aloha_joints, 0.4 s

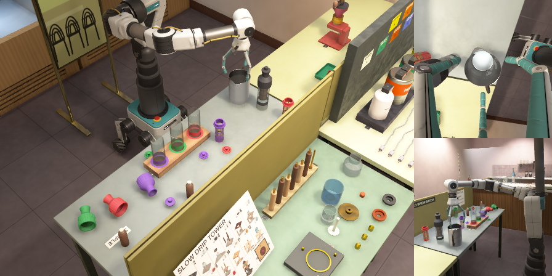R joints 108 8 -93 64 -80 94 73, 606 88 181, 0 -1 -100, -96 30 0, 121, tips 0 -67 200, 58 33 199, -58 33 199. Torso joints 265. Base. Camera 1650 -1283 1546, -46 50 -73, 74 67 -1
[1.880, 0.136, -1.621, 1.112, -1.393, 1.642, 1.276, 0.69, 0.000, -0.067, 0.200, 0.058, 0.033, 0.199, -0.058, 0.033, 0.199, 0.265, 0.000, 0.000, 0.000]

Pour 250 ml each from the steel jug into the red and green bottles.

[1.871, 0.130, -1.623, 1.113, -1.400, 1.627, 1.285, 0.69, 0.000, -0.067, 0.200, 0.058, 0.033, 0.199, -0.058, 0.033, 0.199, 0.265, 0.000, 0.000, 0.000]
